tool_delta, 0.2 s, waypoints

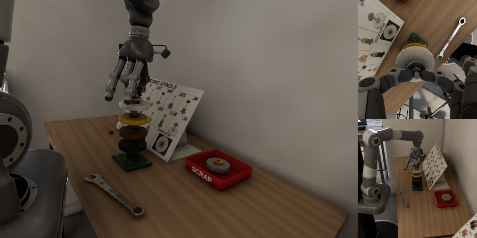R -130 128 668, -1 100 -7, -28 -7 -96, 12, tips 0 -21 158, 30 99 175, 0 15 159, -30 98 175. Camera 374, 3 28 96, 99 -11 0

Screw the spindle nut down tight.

R501500501500500499488t500504498i500500500m500495498r500500499
